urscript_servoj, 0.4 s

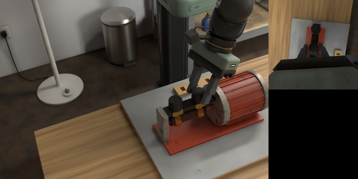R joints 13 62 -24 40 1 66 56, 722 -345 137, 8 -40 -91, -98 -20 0, 41. Torso joints 519. Camera 1266 -675 706, -72 22 -65, 36 93 -8
servoj([0.2340, 1.0884, -0.4109, 0.6943, 0.0190, 1.1499, 0.9788])
rq_move(160)
set_torso([0.519])

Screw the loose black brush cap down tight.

servoj([0.4377, 0.9025, -0.0484, 1.0078, 0.0159, 0.8139, 0.0575])
